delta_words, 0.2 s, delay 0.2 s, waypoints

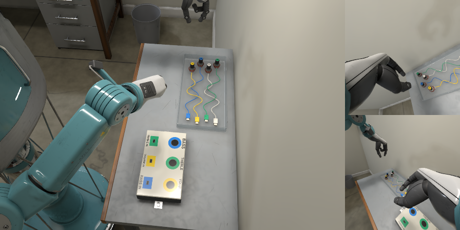R -72 589 483, -22 82 53, 92 0 38, 12, tips 15 28 125, 15 66 125, 6 44 74. L 75 603 800, 0 100 0, -99 -1 -13, 13, tips 15 -27 125, 15 -66 125, 7 -44 75. Base. Camera 839, 0 83 56, 100 0 0

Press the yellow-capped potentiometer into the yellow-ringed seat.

R down 59 tipaway 0t500500500i500500500m500500500 L down 60 tipaway 0 open 1t500500500i500500500m499500500 B499500501
